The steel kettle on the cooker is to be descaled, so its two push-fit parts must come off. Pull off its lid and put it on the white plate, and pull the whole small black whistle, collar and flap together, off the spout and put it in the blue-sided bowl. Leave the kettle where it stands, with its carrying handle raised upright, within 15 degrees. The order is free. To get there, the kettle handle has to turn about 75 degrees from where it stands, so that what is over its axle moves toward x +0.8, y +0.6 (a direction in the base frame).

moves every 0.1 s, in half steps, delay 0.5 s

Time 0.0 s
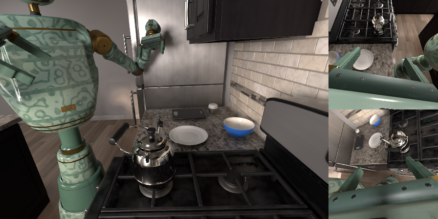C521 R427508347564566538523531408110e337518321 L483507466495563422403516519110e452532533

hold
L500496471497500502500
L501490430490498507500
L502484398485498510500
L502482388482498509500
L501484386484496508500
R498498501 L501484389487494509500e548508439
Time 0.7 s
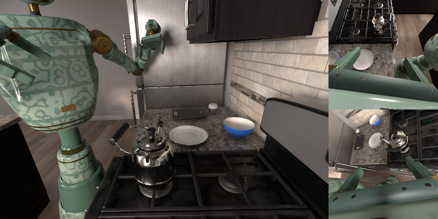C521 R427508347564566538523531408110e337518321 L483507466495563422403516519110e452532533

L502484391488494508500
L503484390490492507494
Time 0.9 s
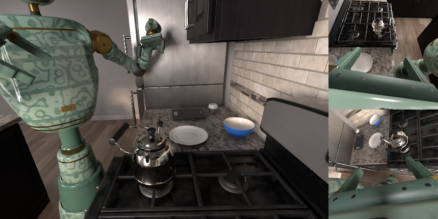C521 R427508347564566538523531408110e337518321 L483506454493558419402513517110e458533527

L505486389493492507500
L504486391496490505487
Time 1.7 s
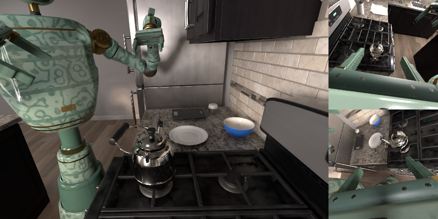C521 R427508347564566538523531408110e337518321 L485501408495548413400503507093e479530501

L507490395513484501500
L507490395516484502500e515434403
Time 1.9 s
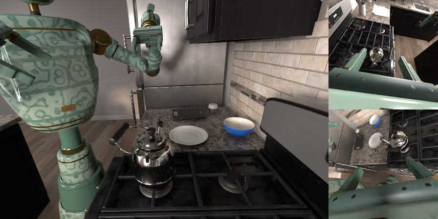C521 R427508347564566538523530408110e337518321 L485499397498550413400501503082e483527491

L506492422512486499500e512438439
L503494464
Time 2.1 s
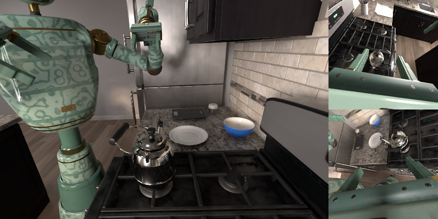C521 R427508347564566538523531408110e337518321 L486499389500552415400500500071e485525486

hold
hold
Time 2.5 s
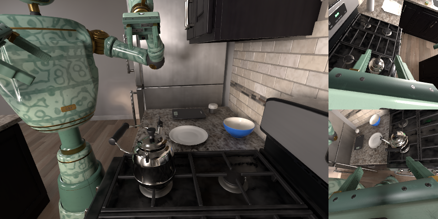C521 R427508347564566538523531408110e337518321 L487497367508561421401500490060e489514465

hold
L499498498
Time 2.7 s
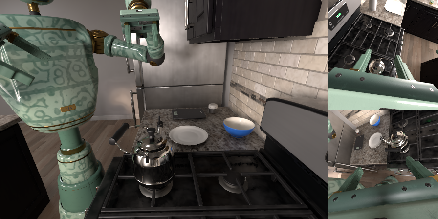C521 R427508347564566538523531408110e337518321 L487497364510562422401500488060e490510462

hold
hold
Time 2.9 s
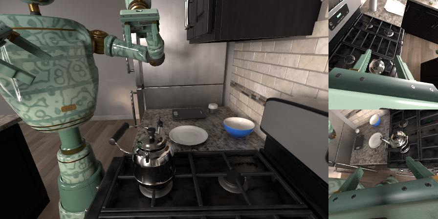C521 R427508347564566538523531408110e337518321 L487497365510561422401500487060e490510462

hold
R498500501 L500500500
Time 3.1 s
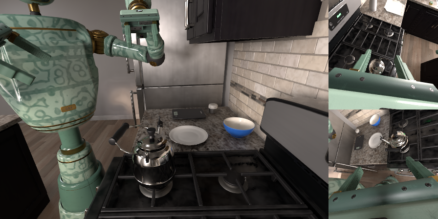C521 R427508347564566538523531408110e337518321 L487497364510561422401500487060e490510462

R498506501e495500496 L500506500e503500505
R498516501e490504492 L500518500e507504510
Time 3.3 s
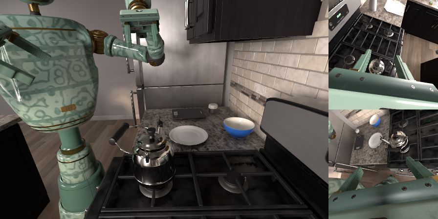C521 R427508347564566538523531408110e337518321 L487497364510561422401500487060e490510461

R500528500e489512491 L499530503501500502500e509514511
R500538500e489522491 L500538500e509524511
R500548500e489530491 L500546500e508530512
R500554500e488536493 L500554500e508536512
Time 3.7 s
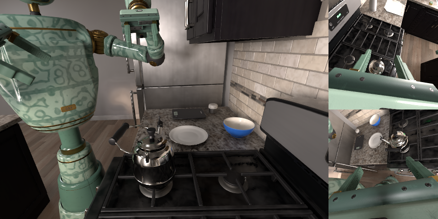C521 R427508347564566538523531408110e337518321 L487497364510561422401500487060e490510461

R500548500e493536493 L501548502e507536510
R498542501e496536493 L501544502e506536506
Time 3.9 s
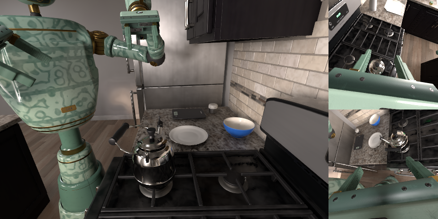C521 R427510347564566538523530408110e335518321 L487499364510561422401500487060e490510462

R498538501e497534492 L498538501e507534503
R500538500e497536492 L498540501e507536503
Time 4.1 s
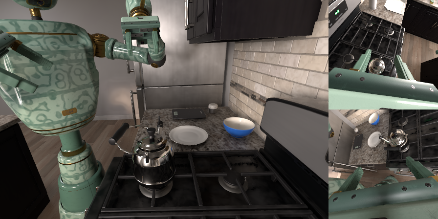C521 R427515347564566538523530408110e334522319 L487504364510562422401500487060e492514464

R500542500e498538494 L500542500e507538503
R500542500e498536494 L500540500e507536503
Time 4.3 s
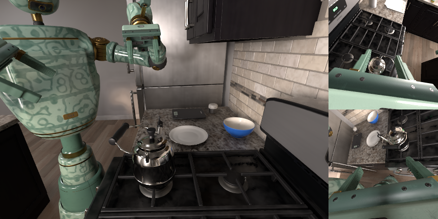C521 R427521347564566538523531408110e333526319 L487510364510562422401500487060e493518465

R498540501e498536494 L500538500e508534502
R498536501e500536493 L498538501e507534500
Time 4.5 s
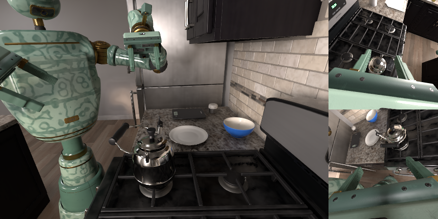C521 R427524347564566538523531408110e332528318 L487513364510562422401500487060e493520465

R498538501e500536493 L498540501e507538500
R500538500e502536492 L500540500e507538500
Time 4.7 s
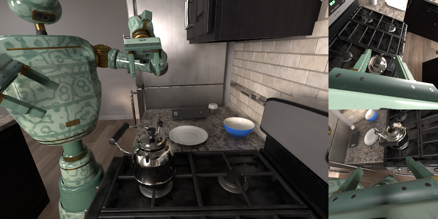C521 R427528347564566538523531408110e332532318 L487517364510562422401500488060e494524466

R500540500501500502500e502536492 L500538500e509536499
R500542500e499538491 L500542500e508538502
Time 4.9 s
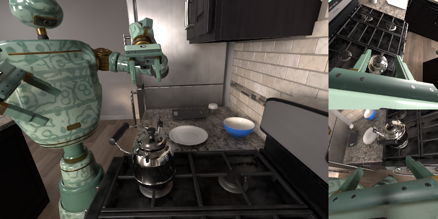C521 R427533347564566538523531408110e332535317 L487522364510562422401500487060e494527466

R498542501e499538491 L499542503e508538502
R498538501e499538491 L498538501e510536501
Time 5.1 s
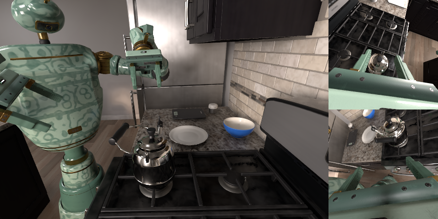C521 R427538347564566538523530408110e332541316 L487527364510562422401500487060e496533466

R498540501e499538491 L498540501e510536501
R498540501e499538491 L498540501e510538501
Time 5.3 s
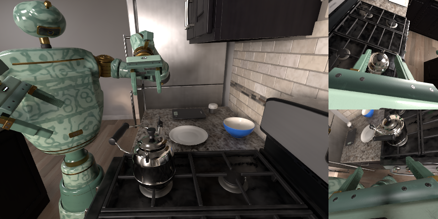C521 R427542347564566538523531408110e332545315 L487531364510562422401500488060e496537466

R498536501e501536490 L499534503e510534501
R499526503e504530488 L499526503e511528498
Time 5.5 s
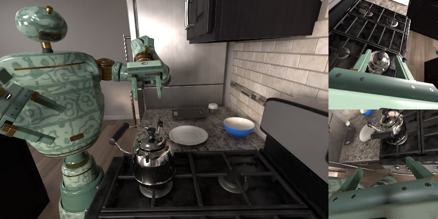C521 R427546347564567538523531408110e332547315 L487535364510562422401500487060e497539466

R499514503499500498500e502518492 L498516501e509516499
Re499506496 L498504501
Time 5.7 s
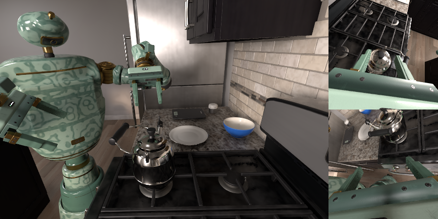C521 R427551347564567538523531408110e332553313 L487540364510562422401500488060e498545466

hold
hold
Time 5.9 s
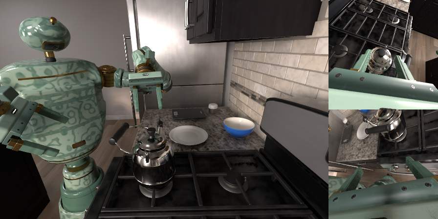C521 R427555347564567538523531408110e332557312 L487544364510562422401500487060e499548466

hold
hold
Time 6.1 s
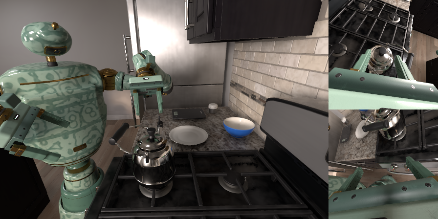C521 R427557347564567538523531408110e332558312 L487546364510562422401500488060e500550466

L502514492
L503526486
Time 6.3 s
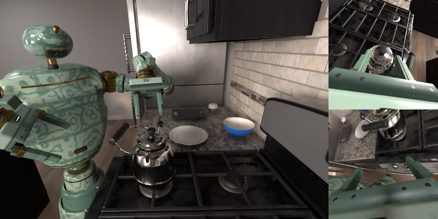C521 R427558347564566538523530408110e332559311 L487547364510562422401500488060e500550466

L504532478
L505530475
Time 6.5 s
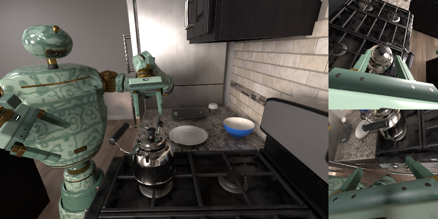C521 R427558347564566538523530408110e332559311 L487547364510562422401500488060e500550466

L504528473
L503526472499500498500
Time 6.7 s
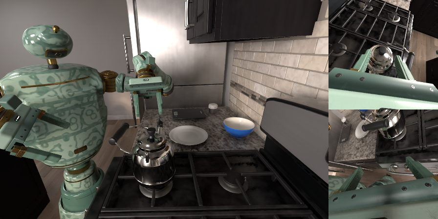C521 R427558347564566538523530408110e332559311 L487547364510562422401500488060e500550466

L503526469
L503522472
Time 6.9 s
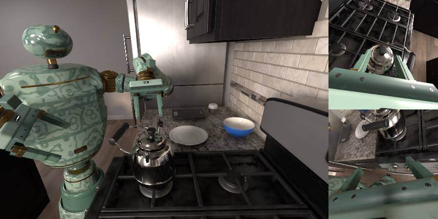C521 R427558347564566538523530408110e332559311 L487550362510562422401500488060e500553464

L501514483
L499504496
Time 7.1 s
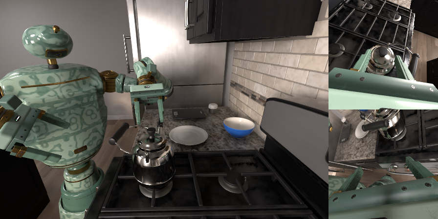C521 R427558347564566538523530408110e332559311 L488553360510562422401500488060e500554463

hold
L501498502500500500460
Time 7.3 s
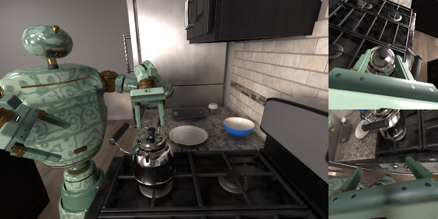C521 R427558347564566538523530408110e332559311 L488555357510562422401500488060e499555461

L500500500500500500460
L500500500500500500460
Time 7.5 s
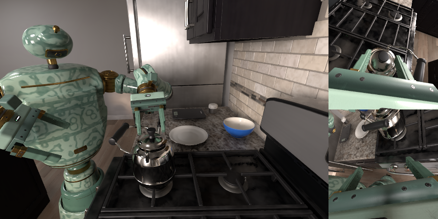C521 R427558347564566538523530408110e332559311 L489558354510562422401500488060e499556459

hold
R498498501 L498496501
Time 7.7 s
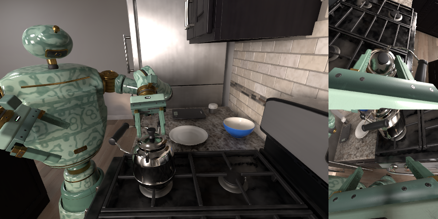C521 R427558347564566538523530408110e332559311 L489559353510562422401500488060e498557459

L498484501
L498470501
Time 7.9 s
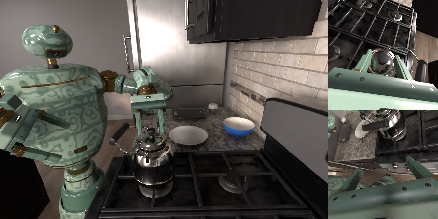C521 R427558347564566538523530408110e332559311 L489559353510562422401500488040e498557459

L498462501
L498464501
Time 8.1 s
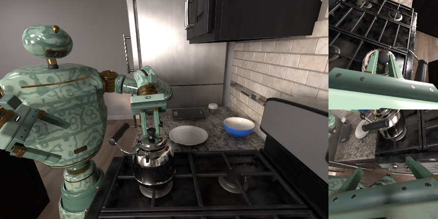C521 R427558347564566538523530408110e332559311 L489559353510562422401500488025e498557459

L500476500
hold
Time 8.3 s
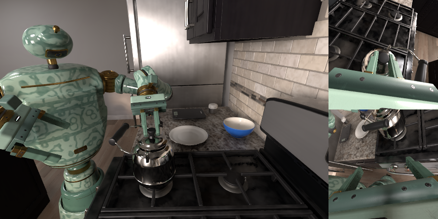C521 R427558347564566538523530408110e332559311 L489559353510562422401500487025e498557459

hold
hold
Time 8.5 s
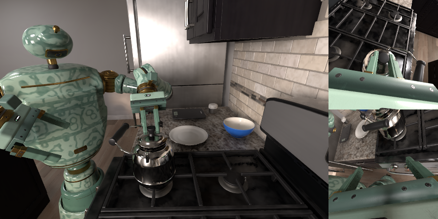C521 R427558347564566538523530408110e332559311 L489556353510562422401500488025e499555458

hold
L499500503
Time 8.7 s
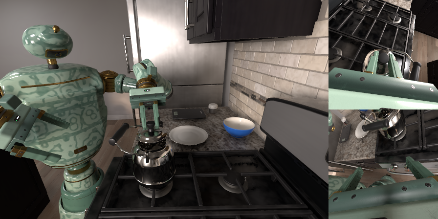C521 R427558347564566538523530408110e332559311 L489552353510562422401500488025e499553457

L499500506
hold
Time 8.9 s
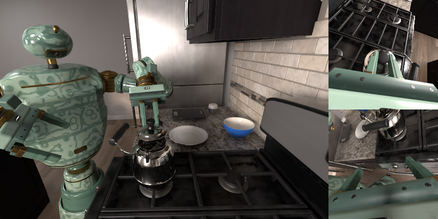C521 R427558347564566538523530408110e332559311 L489551353510562422401500488025e499552457

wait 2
L502466503500498500500
L507438507500494500500
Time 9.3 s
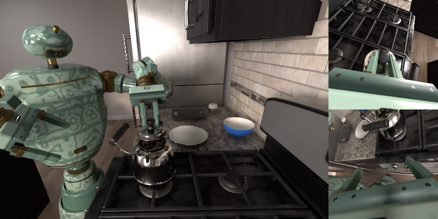C521 R427558347564566538523530408110e332559311 L489551353510562422401500488025e499552457

L517436515498486501500
L526460524497478499500
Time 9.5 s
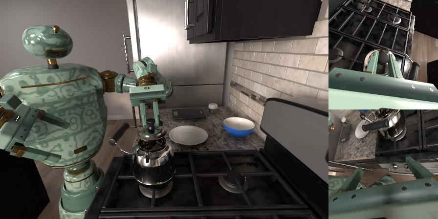C521 R427558347564566538523530408110e332559311 L489551353510562422401500488025e499552457

L537482533499470498500
L544498538500464500500
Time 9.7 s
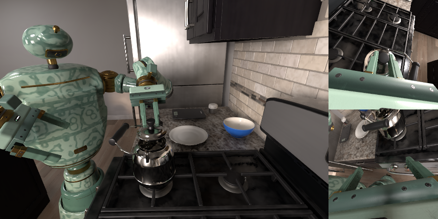C521 R427558347564566538523530408110e332559311 L489551353510562422401500488025e499552457

L548508543500460500500
L548510543500460500500e504482531
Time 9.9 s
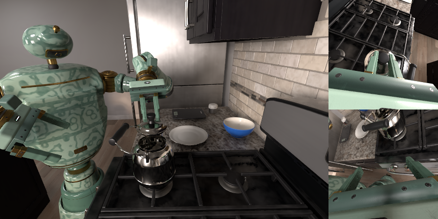C521 R427558347564566538523530408110e332559311 L490545354511562422401500486025e499548456

L549510544500460500500e503470534
L548510547500460500500e502458535
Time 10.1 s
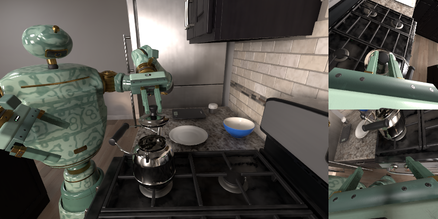C521 R427558347564566538523530408110e332559311 L493540357519561423403500476025e500544458

L544512548500460500500e501458533
L542512549500460500500e499460532
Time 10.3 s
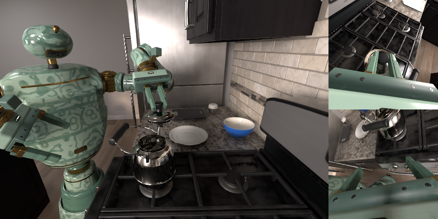C521 R427558347564566538523530408110e332559311 L497540360526561425406500467025e500544460

L542516552500460500500e497460528
L538518554500460500500e496462522
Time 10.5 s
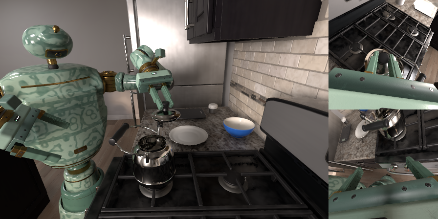C521 R427558347564566538523530408110e332559311 L502542364537561430411500454025e501542463

L535522556500460500500e496468522
L530526559500460500500e494466521
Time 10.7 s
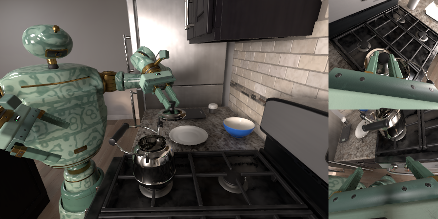C521 R427558347564566538523530408110e332559311 L507543368546561436419500441025e501538467

L528528563500460500500e494466521
L524530565500460500500e492464517
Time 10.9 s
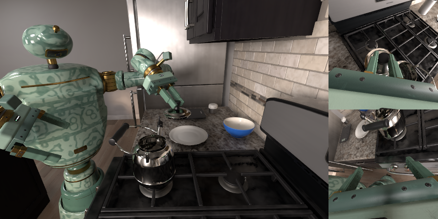C521 R427558347564566538523530408110e332559311 L511544373555561443428500430025e501534470

L521532568500460500500e489458517
L518536570500462500500e488460515
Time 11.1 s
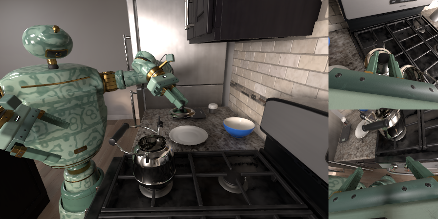C521 R427558347564566538523530408110e332559311 L516546379563561452439500421025e501530473

L514540572500460500500e489462512
L511544574500460500500e490468507
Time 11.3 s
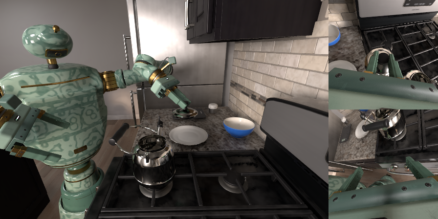C521 R427558347564566538523530408110e332559311 L519549384569561461451500413025e500527475

L509546575501460502500e491472504
L508546577501460502500e493480504
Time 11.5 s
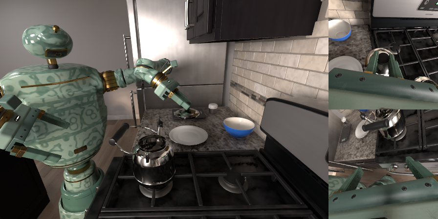C521 R427558347564566538523530408110e332559311 L522553391574561472464499407025e499524477

L507546575500460500500e496486501
L505546576500460500500e498496501
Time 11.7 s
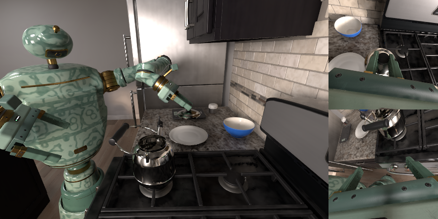C521 R427558347564566538523530408110e332559311 L524556398577561482478499403025e498519479

L504548572500462500500e500500500
L504552564500466500500e503508498
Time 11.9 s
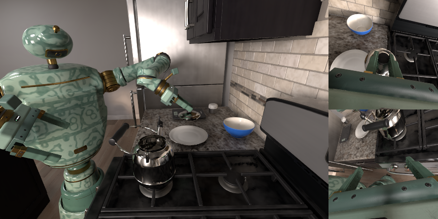C521 R427558347564566538523530408110e332559311 L526562408579561496495499400025e497515480

L502558554500472500500e506514494
L502564542501478502500e508518490
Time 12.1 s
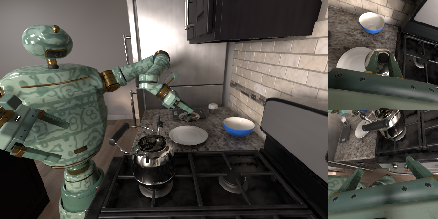C521 R427558347564566538523530408110e332559311 L527567416579561507510499400025e496514481

L501572526501486502500e510524479
L499570513500494500500e512528478
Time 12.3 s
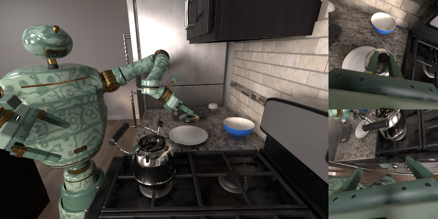C521 R427558347564566538523530408110e332559311 L528572423577561518524499403025e496514481

L499546506e506516484
Le502508496
